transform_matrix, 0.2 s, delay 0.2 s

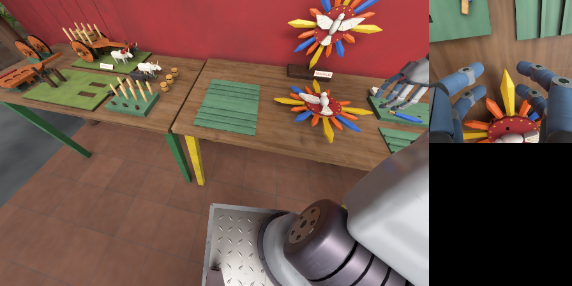R 806 -411 943, 1 -1 -100, -97 23 -1, 43, tips 19 -30 146, 18 30 146, -18 30 147, -18 -30 147. Base. Camera 306 197 1299, 56 6 -83, 10 -100 0
matrix: -0.233 -0.973 0.005 0.806 -0.972 0.233 -0.011 -0.411 0.009 -0.007 -1.000 0.943; gripper: 0.043; thumb: 0.019 -0.030 0.146; index: 0.018 0.030 0.146; middle: -0.018 0.030 0.147; ring: -0.018 -0.030 0.147
base: 0.000 0.000 0.000

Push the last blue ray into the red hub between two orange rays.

matrix: -0.389 -0.921 0.011 0.808 -0.921 0.389 -0.005 -0.519 0.000 -0.012 -1.000 0.946; index: 0.018 0.029 0.146; ring: -0.018 -0.030 0.146
base: 0.000 0.000 0.001
